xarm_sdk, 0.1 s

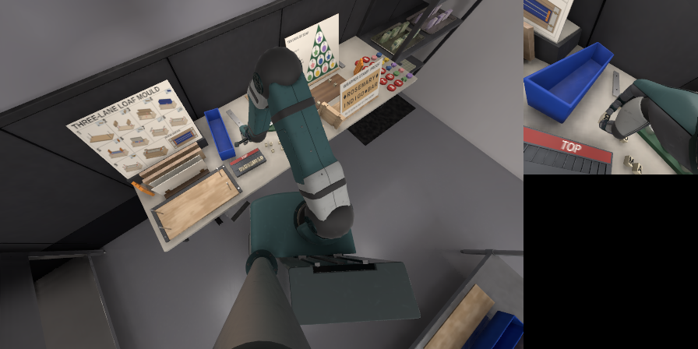R 517 240 92, -3 12 -99, 96 27 0, 3, tips 16 33 123, 16 60 124, 7 44 66. Base. Head -3 68. Camera -3 171 893, 37 -2 -93, -5 -100 0
arm.set_servo_cartesian([517.1, 240.2, 92.4, 179.9, -7.3, 105.8])
arm.set_gripper_position(30)
arm.move_thumb(15.5, 33.5, 123.2)
arm.move_index(15.7, 59.8, 124.4)
arm.move_middle(6.5, 44.0, 65.7)
base.move(0.0, 0.0, 0.0)
head.move(-2.6, 68.0)

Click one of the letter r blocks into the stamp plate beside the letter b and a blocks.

arm.set_servo_cartesian([464.6, 255.9, 97.3, 180.2, -7.9, 109.7])
arm.set_gripper_position(0)
arm.move_thumb(18.5, 61.0, 110.8)
arm.move_index(20.6, 32.2, 110.9)
arm.move_middle(6.5, 44.0, 62.7)
